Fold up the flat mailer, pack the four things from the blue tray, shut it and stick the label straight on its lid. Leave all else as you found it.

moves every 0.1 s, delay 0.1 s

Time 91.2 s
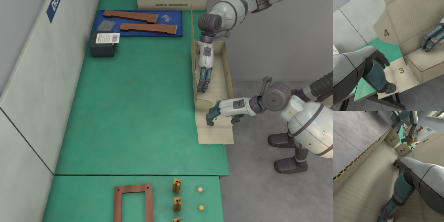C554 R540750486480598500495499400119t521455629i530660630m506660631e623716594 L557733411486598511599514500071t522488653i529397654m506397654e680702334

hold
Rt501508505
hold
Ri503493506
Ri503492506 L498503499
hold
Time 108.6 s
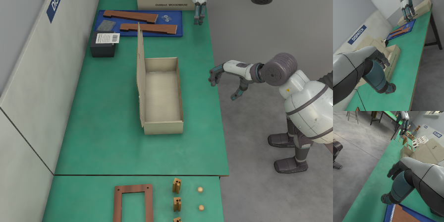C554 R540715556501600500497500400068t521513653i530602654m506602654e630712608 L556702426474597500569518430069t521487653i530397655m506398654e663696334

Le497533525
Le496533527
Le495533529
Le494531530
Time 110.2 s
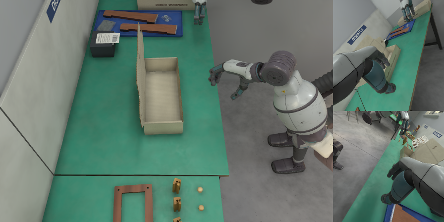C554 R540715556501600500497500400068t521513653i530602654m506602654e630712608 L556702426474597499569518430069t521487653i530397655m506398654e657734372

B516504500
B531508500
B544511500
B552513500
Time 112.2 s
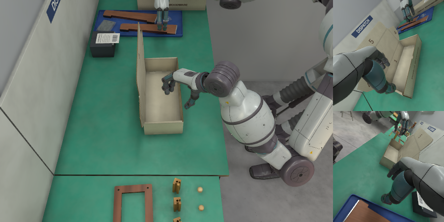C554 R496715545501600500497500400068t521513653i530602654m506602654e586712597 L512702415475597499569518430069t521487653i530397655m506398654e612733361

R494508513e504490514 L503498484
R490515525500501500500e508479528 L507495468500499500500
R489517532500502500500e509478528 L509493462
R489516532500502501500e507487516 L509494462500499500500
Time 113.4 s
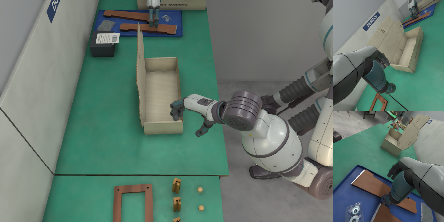C554 R484730571500600499493499400068t521514653i530602654m506602654e589703607 L520697382474597499571519432070t521487653i530397655m506397654e627728347

hold
hold
R501499500 L500499500
R501499499
L500499500
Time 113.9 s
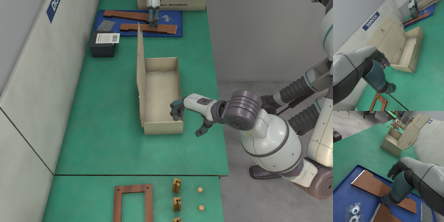C554 R485730571500600500493500400068t521514653i530602654m506602654e589703608 L520697382474597499571518432070t521487653i530397655m506397654e627728347

hold
hold
hold
R501510501
R502519501
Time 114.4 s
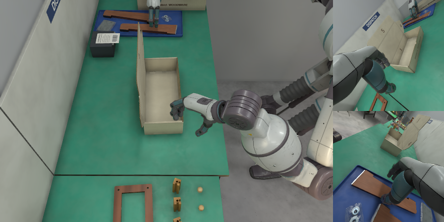C554 R485730571500600500493500400068t521514653i530602654m506602654e589703608 L520697382474597499571518432070t521487653i530397655m506397654e627728347

R502521500
R501517500
R500514500
R500512500
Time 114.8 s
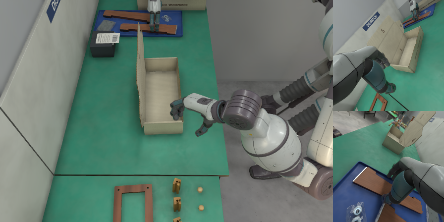C554 R485737571500600500493500400068t521514653i530602654m506602654e591706607 L520697382474597499571518432070t521487653i530397655m506397654e627728347

R500512501
R500511501
R500507500
hold
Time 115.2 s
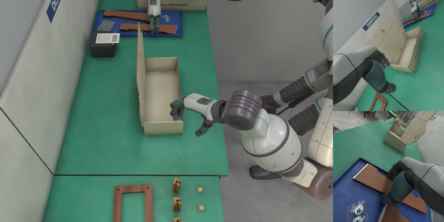C554 R485742572500600499493499400067t521514653i530602654m506601654e591707606 L520697382474597499571518432070t521487653i530397655m506397654e627728347

Rm500503501
hold
Rt500502500i500498500m500500501
Rt500505500i500495500m500496500
Rt500509500i500491500m500492500
Rt500511500i500489500m500490500
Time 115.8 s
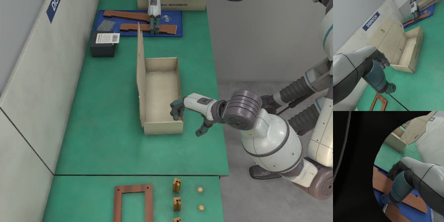C554 R485743572499600499493499400064t521515653i530600654m506598654e592707606 L520697382474597499571518432070t521487653i530397655m506397654e627728347

Rt500506500i500489500m500495500
Ri500498500m500499500
Rt501516498i500492499m500497499
Rt502527495i500486497m500493498
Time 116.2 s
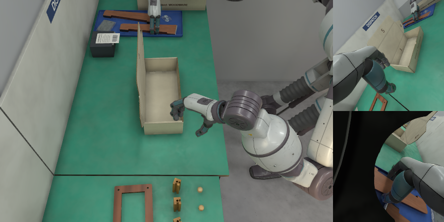C554 R485743571500600499493499400057t521516654i530594655m506593655e591707606 L520697382474597499571518432070t521487653i530397655m506397654e627728347

R500500500t502529494i500483496m500492497
R500491500t502530494i500480496m501488497
R500480500
R500473500
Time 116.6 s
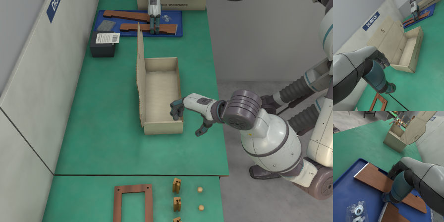C554 R485741571500600499493500400054t522519653i530595654m506594655e591707606 L520697382474597499571518432070t521487653i530397655m506397654e627728347

R500474500m500488497
R500483500
R500493500
hold
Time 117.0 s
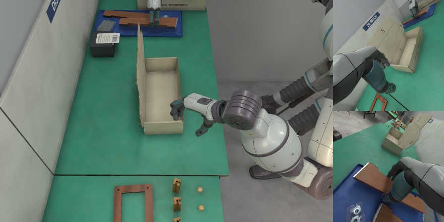C554 R485732571500600500493500400054t522519653i530594655m506593655e590704608 L520697382474597499571518432070t521487653i530397655m506397654e627728347

hold
R500477499500501500500
R501457496500502500500
R503459488500507501500
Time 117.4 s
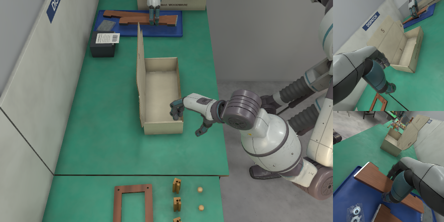C554 R485726571500600500492500400054t522519653i530594655m506593655e589703608 L520697382474597499571518432070t521487653i530397655m506397654e627728347

R506477479500512500500
R508490473500515500500
R509495469500518500500
R510499466500519500500
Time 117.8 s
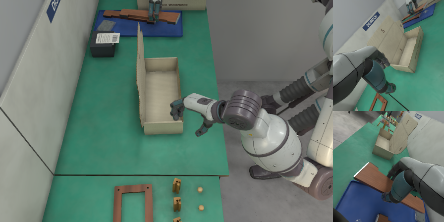C554 R488717562500600501473501404054t522519653i530594655m506593655e591703609 L520697382474597499571518432070t521487653i530397655m506397654e627728347

R510498465499519501500
R510498465499519501500
R510498466499519501500
R509498466500519501500
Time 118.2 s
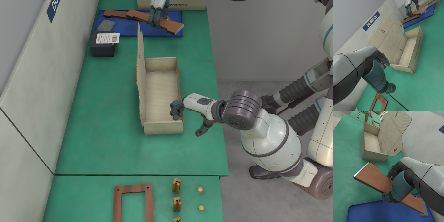C554 R493716547501600500446501416054t522519653i530594655m506593655e597709609 L520697382474597499571518432070t521487653i530397655m506397654e627728347

R509498465500519501500
R508498464499519500500
R506498463499519500500
R505499461500519501500
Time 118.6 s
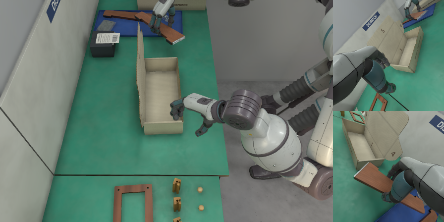C554 R496716531500600500424500435054t522519653i530594655m506593655e598714604 L520697382474597499571518432070t521487653i530397655m506397654e627728347

R503499459500519501500
R501498457500519500500
R500499456500519500500
R500499456501518500500
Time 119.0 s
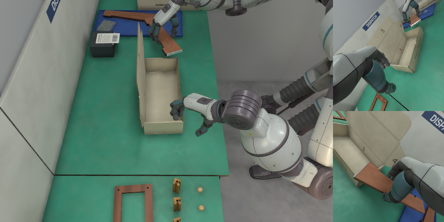C554 R498715513500600499408500460054t522519653i530594655m506593655e593721593 L520697382474597499571518432070t521487653i530397655m506397654e627728347

R501500456501518500500
R500499455500517501500
R500500453501515501500
R499499450502511500500
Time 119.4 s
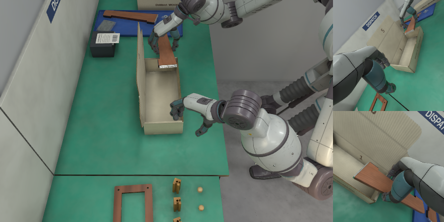C554 R498716494500600499401500486054t522519653i530594655m506593655e584726575 L520697382474597499571518432070t521487653i530397655m506397654e627728347

R499499448502506500500
R498500447502503500500
R498500445502501500500e479494459
R499500444502499500500e472482472 Le499502503
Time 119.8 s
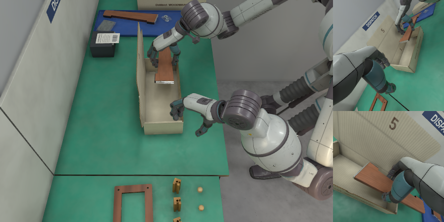C554 R498716474500600502400500496054t522519653i530594655m506593655e575727554 L520697382474597499571518432070t521487653i530397655m506397654e627728347

R499500445502499500500e465470484
R498500446e463463486
R498502450501500500500e465461486
R499511463e474468494
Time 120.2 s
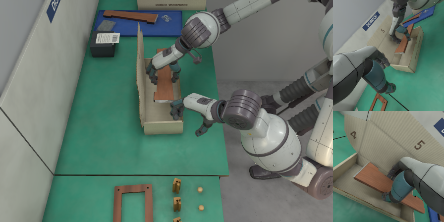C554 R497716447500600505400500496054t522519653i530594655m506593655e561716543 L520697382474597499571518432070t521487653i530397655m506397654e626728347

R500522478500499500500e488485500
R500530492e502503503
R500534499e510513505
R500536502e512514506
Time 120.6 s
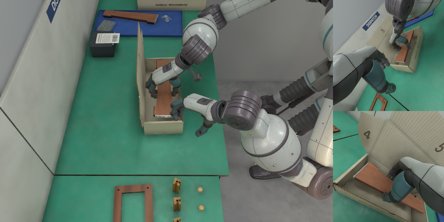C554 R497727438500600506400500495054t522519653i530594655m506593655e555709541 L520697382474597499571518432070t521487653i530397655m506397654e626728347

R500533501e511513505
R501525500500500500500e508509503
R501517500
R500512501
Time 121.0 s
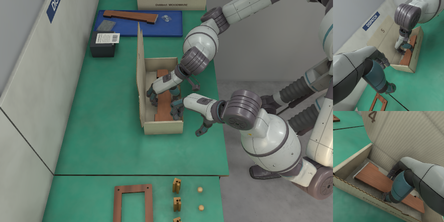C554 R497740438500600506400500495054t522519653i530594655m506593655e560714543 L520697382474597499571518432070t521487653i530397655m506397654e626728347

R501511501
R500505500
hold
R500500500
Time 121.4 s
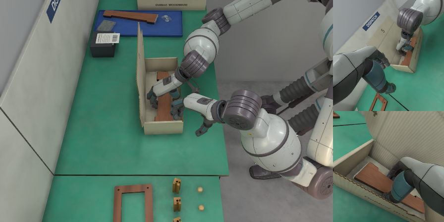C554 R497743438500600506400500495054t522519653i530594654m506593655e561716544 L520697382474597499571518432070t521487653i530397655m506397654e626728347

hold
Rt501523496i500485497m500491497
Rt500508499i500495499m500497499
R500498500t500499500i500501500m500501500
R500492500
R500484500i500501500m500501500
R500478500t500500499i500501500m500501500
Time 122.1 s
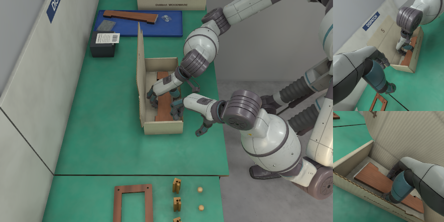C554 R497741438500600506400500495058t522517653i530596655m506595655e561715544 L520697382474597499571518432070t521487653i530397655m506397654e626728347

R501476500t500498500i500503500m500505500e491490498
R502470500t500499500m500504500e489487497
R503463500e487484497
R504460500t500501500e481472501
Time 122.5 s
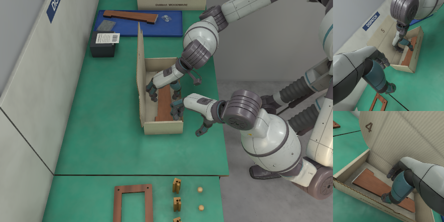C554 R498729439500600506400500495062t522516653i530598654m506599655e557711543 L520697382474597499571518432070t521487653i530397655m506397654e626728347

R504463500e477464506
R502476500e484474505
Re494491501
hold
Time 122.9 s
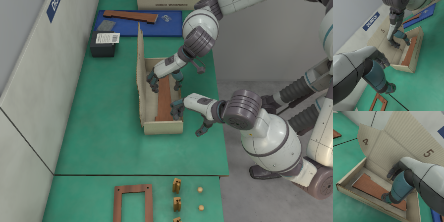C554 R500716438499600506400500495061t522517653i530599654m506599655e550700544 L520697382474597499571518432070t521487653i530397655m506397654e626728347

hold
R500500526499495500500t500499500i500502500m500501499
R500499552499490500500t500497500i500504500m500503499e515500560
R500499565499488499500e521496572
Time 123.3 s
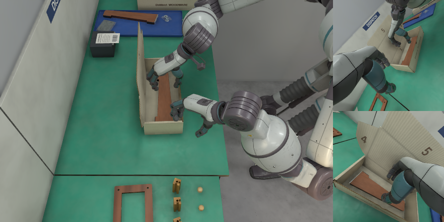C554 R499716445499600506400500490062t522517653i530599654m506599654e550700548 L520697382474597499571519432070t521487653i530397655m506397654e626728347

R500499564498487499500e525495570
R500500562498487499500e530494568
R500501561499487499500e533491565
R500499562499488499500e535487562
